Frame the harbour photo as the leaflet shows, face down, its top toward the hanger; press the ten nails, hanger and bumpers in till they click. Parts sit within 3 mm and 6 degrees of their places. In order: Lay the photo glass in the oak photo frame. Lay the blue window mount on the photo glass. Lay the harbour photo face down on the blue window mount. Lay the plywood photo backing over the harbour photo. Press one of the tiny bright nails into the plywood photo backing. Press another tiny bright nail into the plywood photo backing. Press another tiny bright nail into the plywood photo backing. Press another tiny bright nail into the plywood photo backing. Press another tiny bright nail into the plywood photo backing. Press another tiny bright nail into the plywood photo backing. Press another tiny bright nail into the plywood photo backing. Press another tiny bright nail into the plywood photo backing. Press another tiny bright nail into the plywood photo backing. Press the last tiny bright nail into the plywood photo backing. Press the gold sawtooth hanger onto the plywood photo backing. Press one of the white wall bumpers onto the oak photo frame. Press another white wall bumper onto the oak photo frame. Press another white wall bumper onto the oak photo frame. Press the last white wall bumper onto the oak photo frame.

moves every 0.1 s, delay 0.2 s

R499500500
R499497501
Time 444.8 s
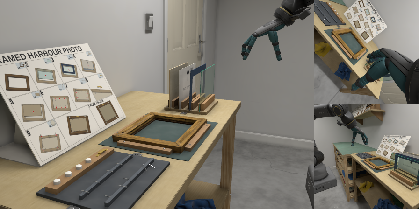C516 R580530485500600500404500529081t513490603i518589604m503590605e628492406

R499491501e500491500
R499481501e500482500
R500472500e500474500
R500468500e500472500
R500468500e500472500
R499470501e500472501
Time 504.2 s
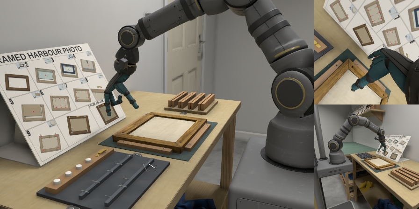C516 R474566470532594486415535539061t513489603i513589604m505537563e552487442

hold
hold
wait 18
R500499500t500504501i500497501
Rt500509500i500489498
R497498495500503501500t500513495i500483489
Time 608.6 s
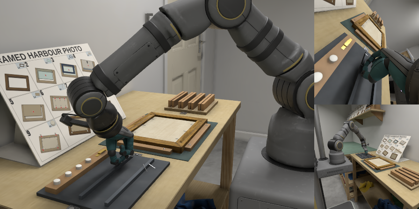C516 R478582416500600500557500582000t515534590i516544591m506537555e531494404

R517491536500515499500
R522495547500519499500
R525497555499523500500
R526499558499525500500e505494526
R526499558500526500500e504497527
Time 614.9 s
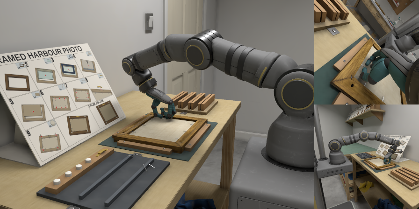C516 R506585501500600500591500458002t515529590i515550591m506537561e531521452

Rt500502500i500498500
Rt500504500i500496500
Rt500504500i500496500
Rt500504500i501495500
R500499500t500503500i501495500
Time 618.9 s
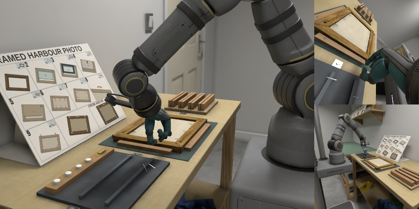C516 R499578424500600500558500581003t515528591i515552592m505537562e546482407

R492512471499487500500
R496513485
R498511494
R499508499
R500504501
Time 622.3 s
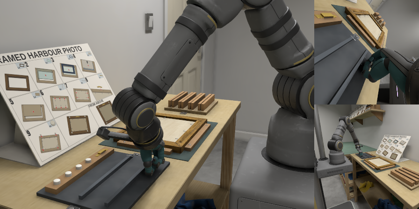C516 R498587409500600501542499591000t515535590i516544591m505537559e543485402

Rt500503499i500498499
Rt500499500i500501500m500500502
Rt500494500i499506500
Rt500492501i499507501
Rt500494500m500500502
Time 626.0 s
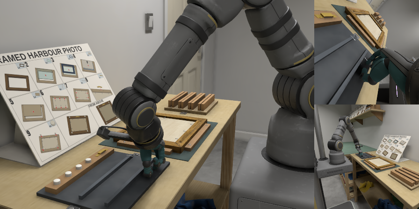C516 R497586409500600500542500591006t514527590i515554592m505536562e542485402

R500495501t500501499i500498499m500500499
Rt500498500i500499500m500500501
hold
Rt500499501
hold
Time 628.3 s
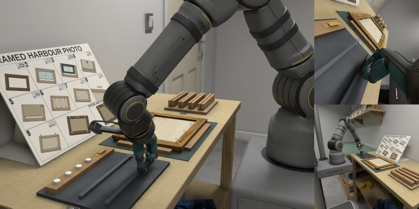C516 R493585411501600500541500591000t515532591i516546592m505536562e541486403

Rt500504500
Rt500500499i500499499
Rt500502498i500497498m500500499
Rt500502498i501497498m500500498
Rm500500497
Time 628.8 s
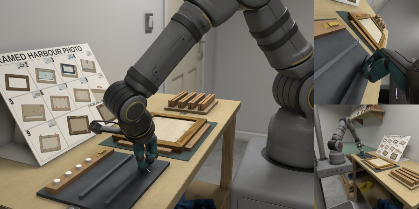C516 R493585411501600500541500591000t515534590i516544591m505536562e541486403

Rt500503499
Ri500498499
R500499501t500501500i499500500m500500501
R500498501t500497500i499503500m500500503
R501497501t500494500i499506500m500500502
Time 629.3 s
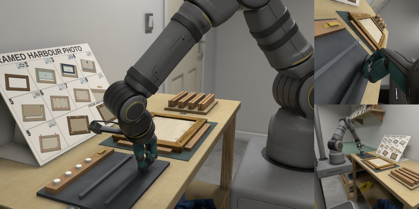C516 R493585411501600500541500591000t515534590i516544591m505536559e541486403

R502497500t500499500i500502500m500500502
R503497500t500497500i499504500
R505498499t500498500
R505498499
R505499499i500501500
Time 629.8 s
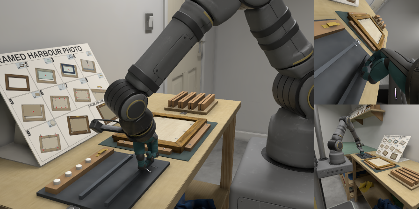C516 R494584411501600500541500591000t514530590i515549591m505536562e542485403

hold
R502500500
hold
hold
hold
R500501501
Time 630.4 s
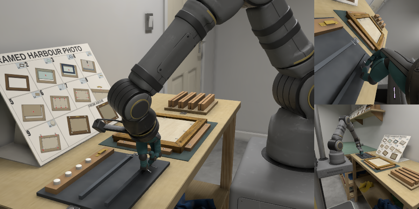C516 R495584410500600500541500591002t514529590i515550591m505536562e543485403

R500504501
R500507500500501501500
R500509500
R500509500
R500507501
hold
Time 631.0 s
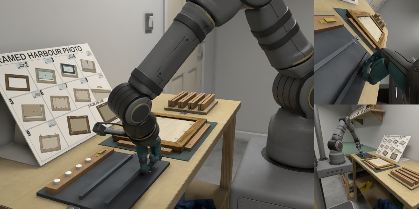C516 R495586410500600500542500591002t514529590i515550591m505536562e541486402

R500502501
hold
Rt500503500i500498500
Rt500505500i500496500
hold
Rt500504500i500496501
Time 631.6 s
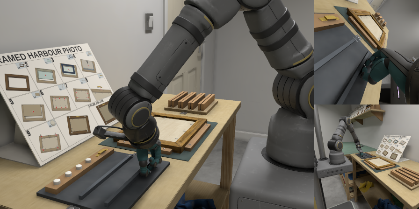C516 R495587410500600500542500591000t514531590i515548591m505536562e541486402

Rt500503500i500496500
Rt500503500i500496500
Rt500500499i500499499
Rt501502498i501498498m500500498
R501501500m500500497
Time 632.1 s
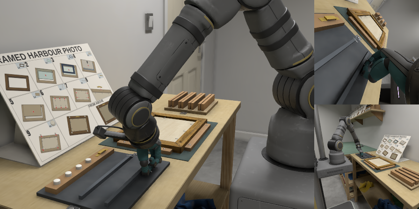C516 R495587410500600500542500591000t514534591i516545592m505536562e541486402

R503500499t501504498i501497499
R505500499m500500497
R505500499m500500497
Rt500501499
Rt500502499m500500498
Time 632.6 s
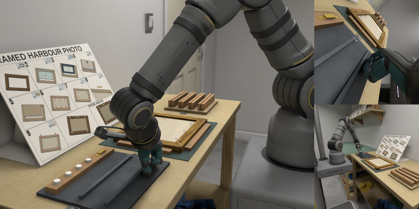C516 R496587410500600500542500591000t515535589i517544591m505536558e541486402

Rt500501499
Rt500501500i500499500m500500501
Rt500499500i500501500m500500501
Ri500502500
Rt500498500i500503500
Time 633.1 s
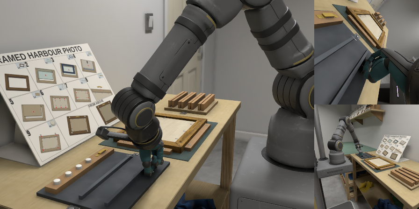C516 R496587409500600500542500591000t515535590i517544591m505536557e541486402

Rt500497500i500504500
Rt500496500i500505500
Ri499505501
Ri499504501
Rt500499500
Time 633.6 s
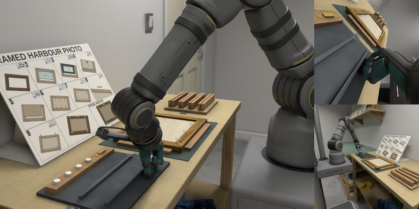C516 R496587409500600500542500591000t515531590i517549590m505536557e541486402

hold
R502500500
R503500500t500502501i499499501m500500505
Rt500504501i500497501
R502500500i500496501
Rt500504500i500496500
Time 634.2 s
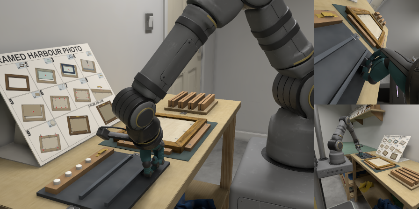C516 R497587409500600500542500591000t515531590i516549591m505536561e542486402

Rt500504500i500496500
Ri500496500
Rt500499499i500499500
Rt500502498i500498498m500500499
Ri501497498m500500497
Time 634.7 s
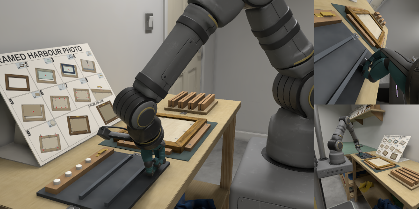C516 R497587409500600500542500591000t515535591i516546592m506536562e542485402

Rt501503498
Rm500500497
Rm500500497
hold
Rm500500497
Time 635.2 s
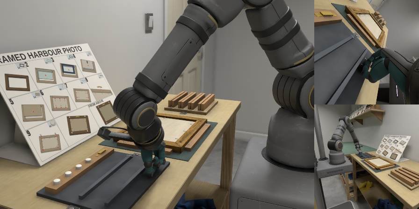C516 R497587409500600500542500591000t515534590i516545591m506536558e542485402

hold
R500498501
R500494501
R500488501m500501499
R501482502500501500500
R503480508500503500500
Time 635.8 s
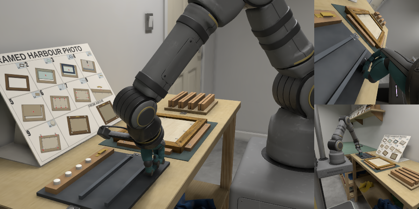C516 R497586409500600500542500591000t515534590i516545591m506537555e543485402

R506481516500506500500
R511486527500511500500
R517491538500517499500
R521495546500521499500
R523497552500524499500
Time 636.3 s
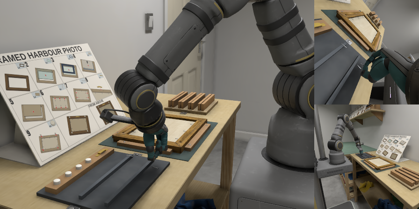C516 R500579416499600500551500586000t515534590i516545591m506537554e547482405

R523499553500525500500
R523500553500526500500
R522500551501526500500
R521499550501526500500
R520499549500526500500
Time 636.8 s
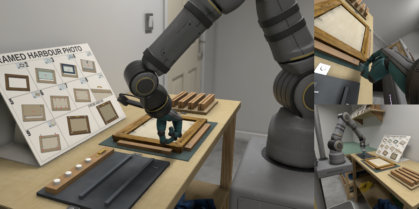C516 R509579436500600500577501564000t515534590i516545591m506537554e549480412

R518500549500525500500
R517500548500525500500
R516500546500525499500
R514500545500526500500
R512500545501526500500
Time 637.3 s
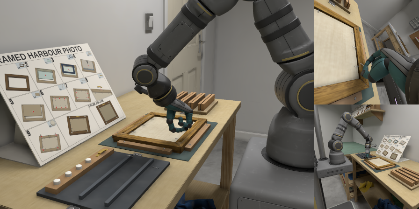C516 R517579455500600500595500533000t515534590i516545591m506537554e547482418

R510500545501526500500
R509500544501525500500
R507500543500525500500
R506500543500525500500
R504500542500525500500
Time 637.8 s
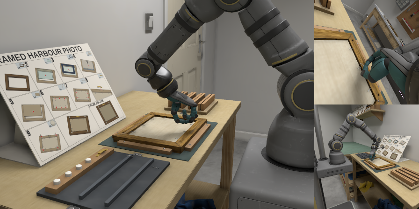C516 R521579473500600500600500497000t515534590i516545591m506537554e541487427

R502500542500525500500e490523533
R501502538500522500500
R500505532500519500500
R500510522501513500500
R500514513501508501500
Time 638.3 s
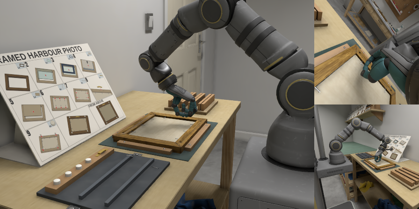C516 R522579489501600500594499465000t515534590i516545591m506537554e537496439

R500515507
R500513503
R500509501
R500505500
hold
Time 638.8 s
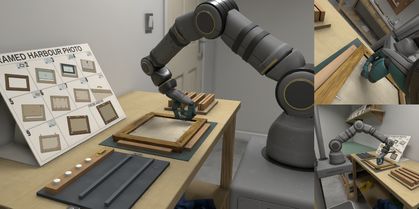C516 R522585492500600501591500458000t515534590i516545591m506537554e535501443

hold
R500500500
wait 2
R501500501499501500500
hold
R502500502
R502499503499500499500
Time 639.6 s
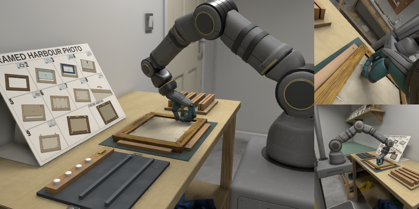C516 R522585492500600500591500458000t515534590i516545591m506537554e535501443

R502499505
R502500506
R501501506
R502501507t500502500i500496498
R502501506
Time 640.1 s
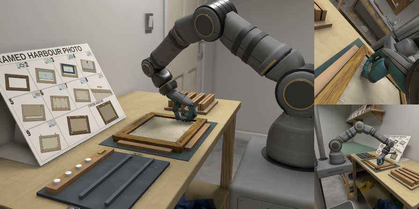C516 R523585494501600499591499458000t515535590i516545591m506537554e535502445

R502500506t500501500i500497498
Rt500501500i500498499m500500501
Rm500500502
hold
hold
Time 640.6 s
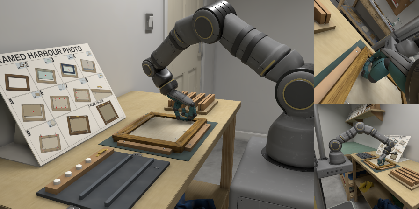C516 R524586496501600499591499458000t514535590i516545591m506537555e535503446

Rm500500501
hold
Ri500499499
Rt500500499i500501500
Rt500499500m500500499
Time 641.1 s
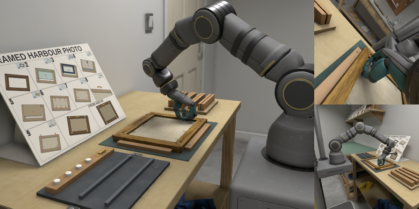C516 R524586496501600499591499458000t514535590i516544591m506537556e535503446

Rt500498500i500502500
Rt500497500i500503500
Rt500496500i499504500
hold
hold
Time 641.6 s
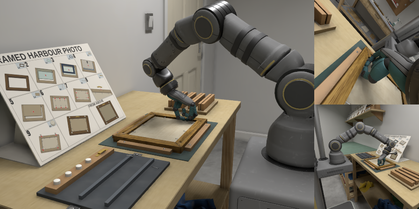C516 R524586496501600499591499458000t514532590i516548591m506537556e535503446

R500500499m500500503
R499500497
R498499494501500501500
R497499493
R497499493
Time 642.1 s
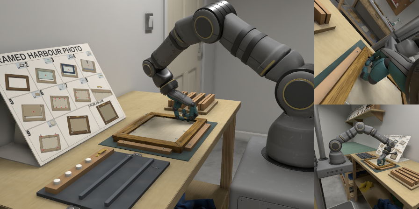C516 R524586495500600499591499458001t514530590i515549591m506537558e535503445

R498499493t500499500m500500502
R498499495500499500500m500499503
hold
Rm500500502
Rt500503501i500497501
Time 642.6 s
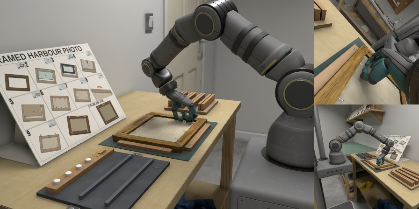C516 R523585493500600500591500459001t514529590i515549591m506536561e535501443

Rt500505501i500496501
Ri501495500
Rt501504500i501495499
R501500501i500498499
R501500503t500502498i500498498
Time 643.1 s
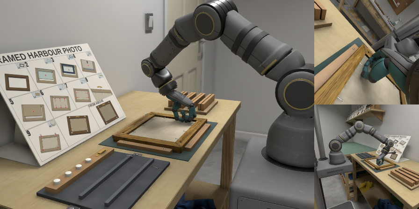C516 R522585493500600500591500459000t514534591i516545592m506537562e535501443

R502500505t500502498i500498499m500500498
R503500507m500500497
R504500507
R504500508m500500498
R504500509t503504498i501496498m500500498
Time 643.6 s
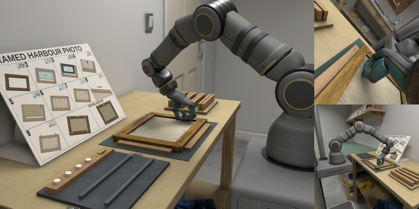C516 R523585494500600500591500459000t513534590i516544591m506537559e535502444

R504500510t504507497i501494497m500500497
R500500500
Ri501494496m500500497
Ri502493496
Rm500500498
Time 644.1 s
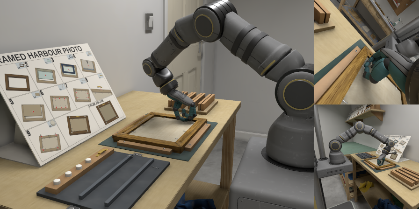C516 R523585494500600500591500459000t511535590i516543591m506537556e535502444

Rm500501498
hold
R500500500t504507496
R499500499
R499497499
R499492499t504505498i501496498
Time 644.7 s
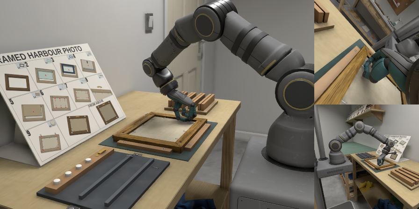C516 R523585494500600500591500459000t511535590i516542591m506538553e535502444

R499484499t504503499i501497499
R500474499i501497498m500500501
R500471500t503505498i500496498
R500474500t503506497i500495497m499500500
R500482500
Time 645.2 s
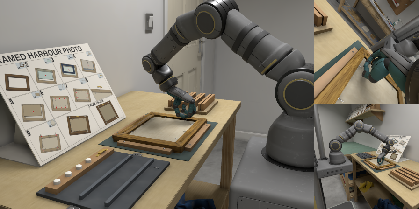C516 R523580494500600500591500459000t512535590i517542591m506538553e537499443

R500489500t504507496i501494496m500500499
Rt504506497i501495497m500500498
Rt503502499i500498499m500500499
Ri500499499m500499502
Rm500499503
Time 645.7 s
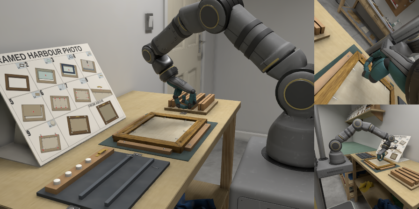C516 R523574494500600500591500459000t512535590i517542591m505538552e538497442

Rm500499504 B500499500
Rt502502499 B499492500
Ri500499499 B498479500
B496464500
Rm500500501 B494452500
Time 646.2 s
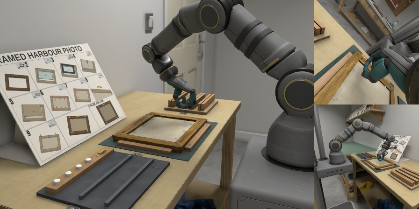C516 R524574495500600500591500459000t513535591i517543591m505537556e540497445

Rt501501499 B493443500
B493440500
R500500501 B494441500
B494448500
B495458500
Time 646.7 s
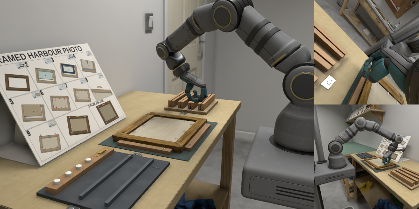C516 R538574519500600500591500459000t513534590i516543591m505537557e554497469

B497471500
B499486500
hold
hold
hold
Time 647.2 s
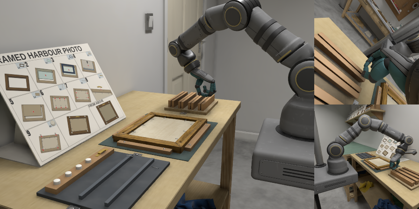C516 R547574533500600500591500459000t513534590i516543591m505537557e561497481

hold
hold
Ri500499499
hold
hold
R500499500t501500499i501500500
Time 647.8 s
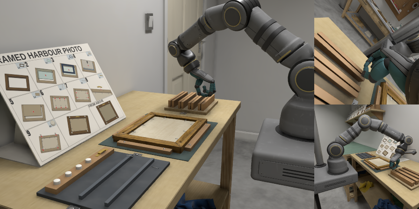C516 R546574533500600500591500459000t513534590i516543591m505537557e561497480

R499498499t501497499i500504500m500500502
R496497493500497500500t501494500i500508501m500500504
R492495484500494500500t501493501i499509501m500500505
R482494466500487500500i499506501
R473493448500481500500i499502500
R463493431500474500500t500499500
R458493419500470500500t500501500
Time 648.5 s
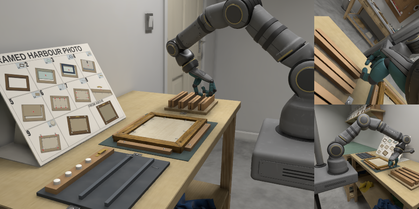C516 R543573526500600500594500466004t514527590i516552592m505536562e561493474

R456494412500467500500i499499500
R456496409500467499500i500499500
R458499407499467499500i500498500
R460501407499468500500i500499500
R464504405499469500500
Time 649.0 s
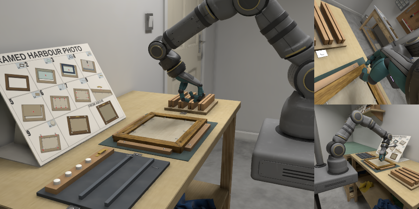C516 R525570494500600501600500508004t514528590i515551592m505537562e562487457

R467506405499470500500
R470508404499470500500
R472509403499471500500e486518466
R474511403500471500500e484523464
R476513405500473500500
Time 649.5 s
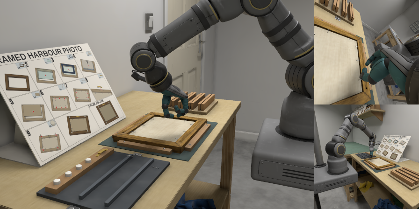C516 R511572455500600500587500549003t514528590i515551592m505537562e558491442

R479514414499476500500
R483516427499480501500
R488518448499485501500
R493519467
R496518485499495500500
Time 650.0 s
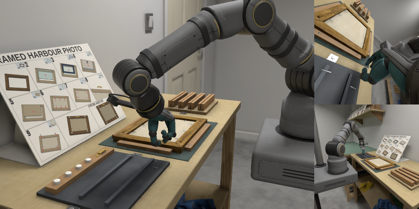C516 R501578420501600501565499576003t514528590i515551592m505537562e552503428

R498514494
R499509499
hold
hold
hold
